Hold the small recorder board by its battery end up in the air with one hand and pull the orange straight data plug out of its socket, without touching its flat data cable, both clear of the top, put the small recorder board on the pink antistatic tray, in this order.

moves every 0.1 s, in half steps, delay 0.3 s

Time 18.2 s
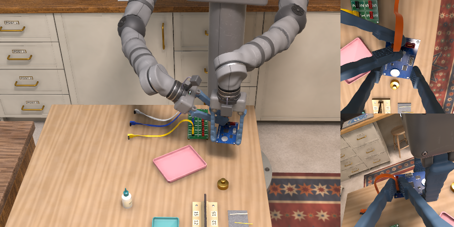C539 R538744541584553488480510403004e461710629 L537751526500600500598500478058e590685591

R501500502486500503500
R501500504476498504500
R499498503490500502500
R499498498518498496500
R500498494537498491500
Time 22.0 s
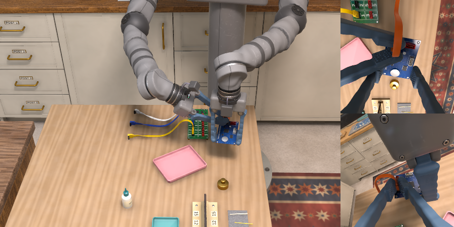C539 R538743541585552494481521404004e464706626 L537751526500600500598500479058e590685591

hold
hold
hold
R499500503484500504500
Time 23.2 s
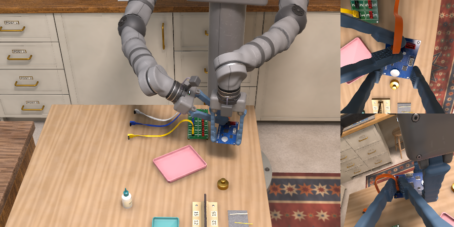C539 R538743541585552492481516403004e461709628 L537751526500600500598500479058e590685591

R500498506460500508500
R499498503484500504500
R500498500513500495500
R501498496537500491500
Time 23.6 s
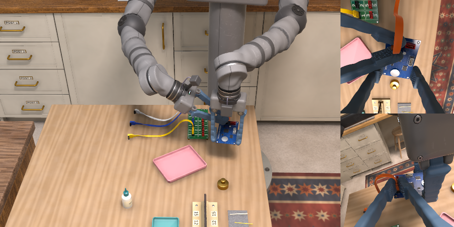C539 R538743541584553488480509402004e461709628 L537751526500600500598500478058e590685591

R501498496540500492500
R499498498518500498500
R501498502492500503500
R501498502482500504500
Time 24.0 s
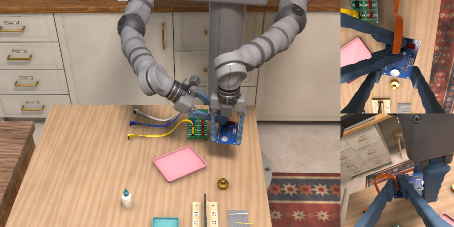C539 R538743541585552492480516403004e461709628 L537751526500600500598500479058e590685591

hold
hold
hold
hold
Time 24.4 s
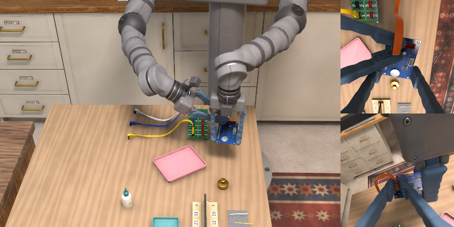C539 R538742541585553491480515403004e462707627 L537751526500600500598500478058e590685591

R500498500500500500516
hold
hold
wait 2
R498502501
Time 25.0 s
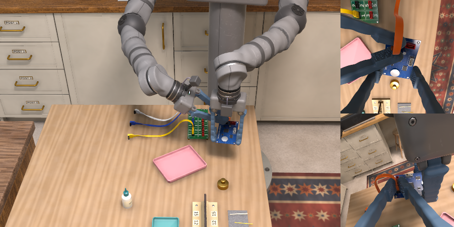C539 R538742541585553491480514403004e461708628 L537751526500600500598500478058e590685591

R490496502
R472484504
R460480508494502500500 L506508498500494500500
R454488513484502504500 L517526494500486500500
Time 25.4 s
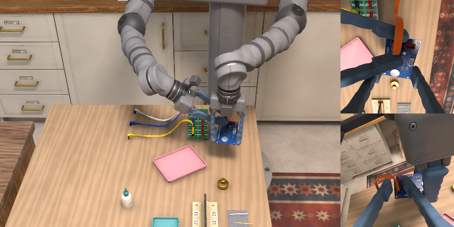C539 R538742541585552491481514403022e461708628 L537751526500600500598500479058e590685591

R463500516479502506500 L531550486500474500500
R473504514479502506500e465530538 L546570479500464500500
R485506512484502504500 L547584478500464500500
L541588483500470500500
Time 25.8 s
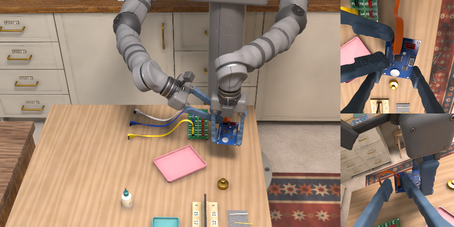C539 R533740542584553488480511403022e456708630 L538753526500600500598500481058e590686591

R497502503496500499500 L526578488498480501506
L512560493
R500500500 L505538496497496499510
hold
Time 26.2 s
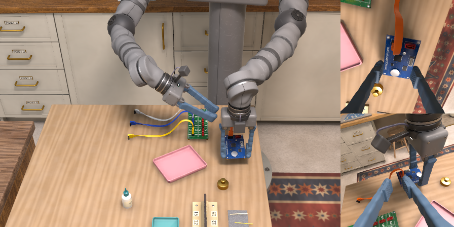C539 R529741544583553482478500402022e451712636 L545766523500600501600500501058e590690592

hold
L500504500
hold
L500504500
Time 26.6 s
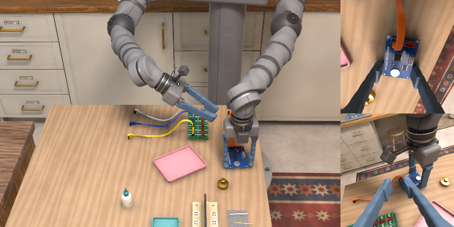C539 R529741544583553482478500402022e451713636 L547773522500600500600500506068e587693593

L500504500500500500490
L500504500500500500490
L500504500500500500490
hold
L500504500500500500490
L500504500500500500490
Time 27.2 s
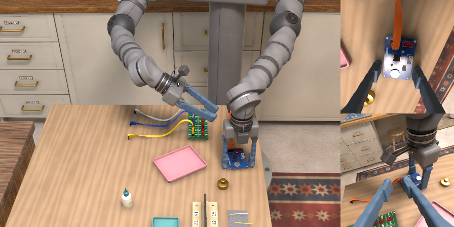C539 R529740544583553482478500402022e451713636 L547774522500600500600500506062e587693594

L500504500500500500490
hold
hold
hold
L500500500
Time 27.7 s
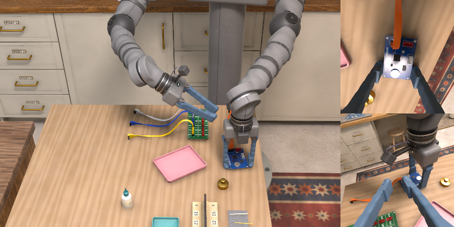C539 R529740544583553482478500402022e451713636 L547774522500600500600500506059e587693594

hold
hold
hold
L500500500500500500510
L500500500500500500507
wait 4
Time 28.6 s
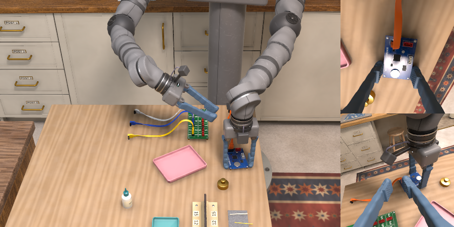C539 R529741544583553482478500402022e451713636 L547774522500600500600500506059e587693593

L500500500500498500500
L501500497500494500500
L501500497500490500500
hold
hold
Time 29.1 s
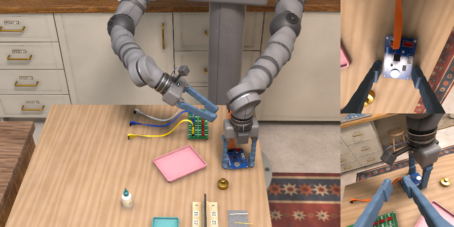C539 R529741544583553482478500402022e451713636 L547774522500600500600500506066e587693593

hold
L500502500
L500504500500500500482
hold
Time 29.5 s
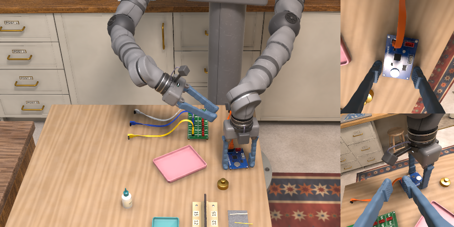C539 R529741544583553482478500402022e451713636 L547774522500600500599500510066e586692594

hold
hold
hold
hold
hold
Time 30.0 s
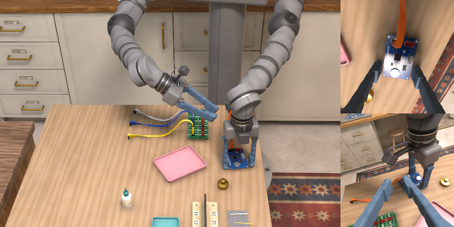C539 R529740544583553482478500402022e451713636 L547774522500600500599500510065e586692594

hold
R502502499 L501478502
R504504499 L499450503500502500500
R506504500 L488422507500512500500
R508504499 L473412514500526500500
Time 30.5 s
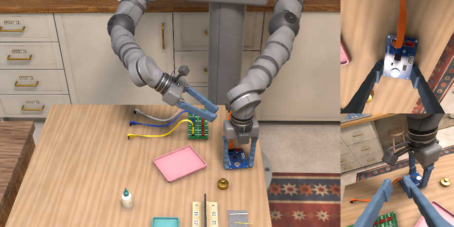C539 R529741544583553482478500402022e451713636 L547774522500600500599500510058e586692594

R508504497 L459416521502538499500
R508504497 L455426523502542499500
R506504498 L459444521502538499500
L468458516500528500500
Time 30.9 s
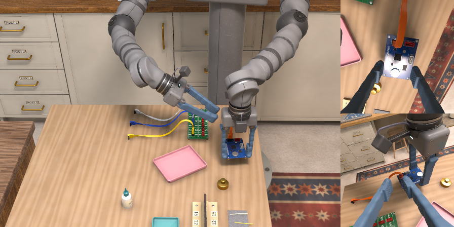C539 R530741544583553482478500402022e452713636 L544761523500600499600500501058e592691592

R502502499 L482476509500516500500
hold
L496496501
hold
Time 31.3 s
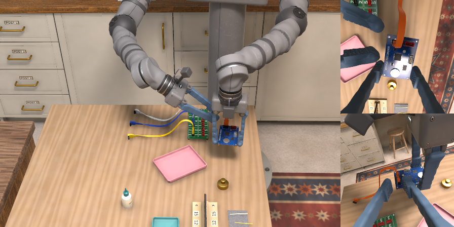C539 R531742544583553482479500402022e453713635 L538752526500600499598500481058e591687591

hold
hold
R512508498
R523516494500498500500
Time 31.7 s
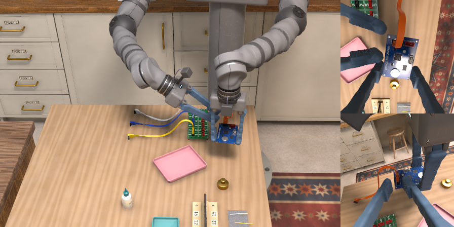C539 R531742543583553482478500402022e453713635 L537751527500600500598500479058e590687591

R531522491
R531520491
R527518492
R521514494
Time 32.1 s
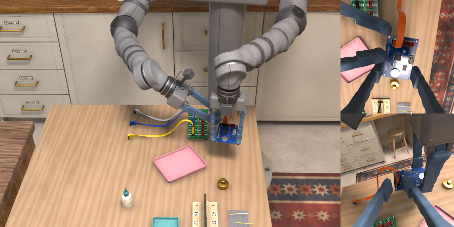C539 R533743543583553482479500402022e454713635 L537751527500600500598500479058e590687591

R514510497
hold
hold
R500500500500500500478
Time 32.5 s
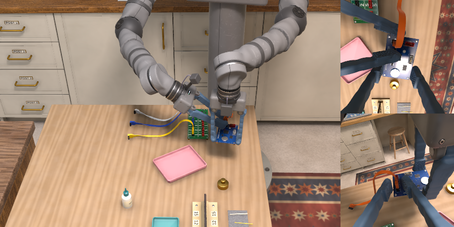C539 R538746542583553483480500402022e458714633 L537751527500600500598500479058e590687591

hold
hold
hold
hold
hold
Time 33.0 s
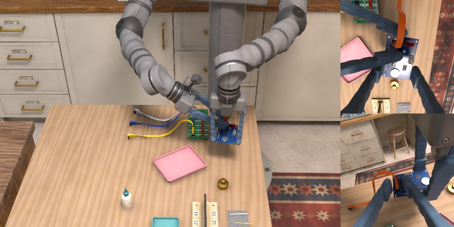C539 R538747542583553482479500402017e459714633 L537751527500600500598500479058e590687591

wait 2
R500498500484500504500
R501496502472500506500
R500494500486500503500
R499494498515500494500 L500500500500502500500
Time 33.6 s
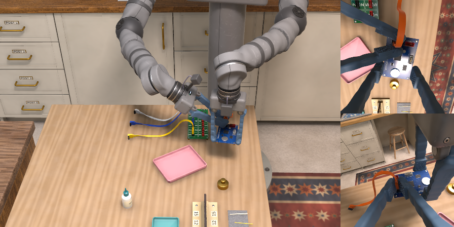C539 R538747542583553482479500402005e459714633 L537751526500600500598500479058e590687591

R501496496537500491500
R501498496542500491500
R499498498516500498500
R500498500487500505500
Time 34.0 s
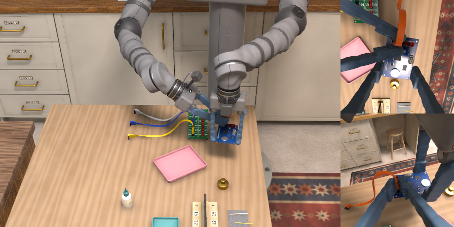C539 R538746542583552481479497402004e457715634 L537751526500600499598500479058e590687591

R499500504463500509500
R499498504458500509500
R501498504484500502500
R500498500513500495500
